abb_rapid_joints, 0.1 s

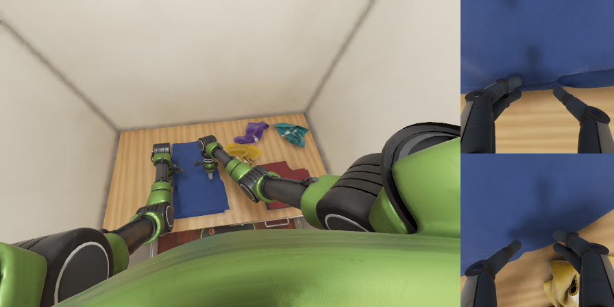R joints -28 21 51 23 -102 37, 452 23 879, 5 0 -100, 98 -18 4, 50, tips 0 -34 145, 12 33 147, -12 33 147. L joints 1 11 66 -10 -113 -15, 462 245 879, 6 0 -100, -97 23 -6, 50, tips 0 34 145, 12 -33 146, -12 -33 146. Torso joints 837. Base. Head -12 64. Camera 95 -12 1822, 43 -9 -90, -21 -98 0
T_ROB_R: MoveAbsJ [-28.4,21.4,51.4,23.0,-102.4,37.5], vmax, fine, tool0;
T_ROB_R: g_MoveTo 50.0;
T_ROB_R: Set_thumb [0.0,-34.1,145.4];
T_ROB_R: Set_index [11.5,32.9,146.7];
T_ROB_R: Set_middle [-11.5,33.1,146.6];
T_ROB_L: MoveAbsJ [0.9,11.2,66.2,-9.8,-112.7,-14.6], vmax, fine, tool0;
T_ROB_L: g_MoveTo 49.6;
T_ROB_L: Set_thumb [0.0,34.0,145.1];
T_ROB_L: Set_index [11.5,-32.8,146.3];
T_ROB_L: Set_middle [-11.5,-32.7,146.5];
Set_torso [837.0];
Set_base [0.0,0.0,0.0];
Set_head [-12.1,63.9];

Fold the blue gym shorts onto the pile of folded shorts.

T_ROB_R: MoveAbsJ [-28.8,27.0,38.7,20.6,-100.2,29.9], vmax, fine, tool0;
T_ROB_R: Set_thumb [0.0,-34.2,145.3];
T_ROB_R: Set_index [11.5,33.0,146.7];
T_ROB_R: Set_middle [-11.5,33.2,146.5];
T_ROB_L: MoveAbsJ [2.4,15.2,57.0,-4.2,-111.7,-6.1], vmax, fine, tool0;
T_ROB_L: g_MoveTo 50.0;
T_ROB_L: Set_thumb [0.0,34.3,145.2];
T_ROB_L: Set_index [11.5,-32.9,146.3];
T_ROB_L: Set_middle [-11.5,-33.6,146.3];
Set_base [0.1,0.2,0.0];
